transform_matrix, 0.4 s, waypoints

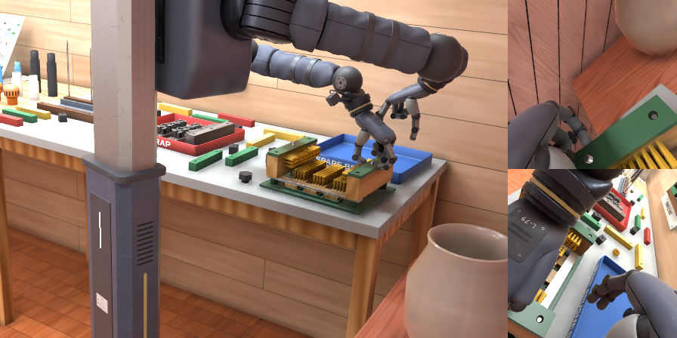R 567 -203 153, 0 0 -100, -20 98 0, 70, tips 15 4 125, 24 89 126, 7 90 126, -10 41 66, -21 39 60. L 440 -229 85, 0 3 -100, -20 98 3, 18, tips 18 -24 107, 18 -68 108, 7 -45 63, -10 -43 56, -22 -42 51. Base. Camera -775 -1063 561, 66 68 -32, 73 -68 6
right matrix: -0.980 -0.201 -0.002 0.567 -0.201 0.980 -0.003 -0.203 0.002 -0.003 -1.000 0.153; gripper: 0.070; thumb: 0.015 0.004 0.125; index: 0.024 0.089 0.126; middle: 0.007 0.090 0.126; ring: -0.010 0.041 0.066; little: -0.021 0.039 0.060
left matrix: -0.979 -0.204 -0.005 0.440 -0.204 0.978 0.033 -0.229 -0.002 0.033 -0.999 0.085; gripper: 0.018; thumb: 0.018 -0.024 0.107; index: 0.018 -0.068 0.108; middle: 0.007 -0.045 0.063; ring: -0.010 -0.043 0.056; little: -0.022 -0.042 0.051
base: 0.000 0.000 0.000

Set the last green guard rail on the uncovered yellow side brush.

right gripper: 0.060; thumb: 0.015 0.009 0.125; index: 0.024 0.085 0.126; middle: 0.007 0.085 0.126; ring: -0.010 0.041 0.065
left matrix: -0.979 -0.204 -0.005 0.440 -0.204 0.978 0.033 -0.229 -0.002 0.034 -0.999 0.086; gripper: 0.019; thumb: 0.018 -0.022 0.107; index: 0.018 -0.070 0.108; middle: 0.007 -0.044 0.063; ring: -0.010 -0.042 0.056; little: -0.021 -0.042 0.051
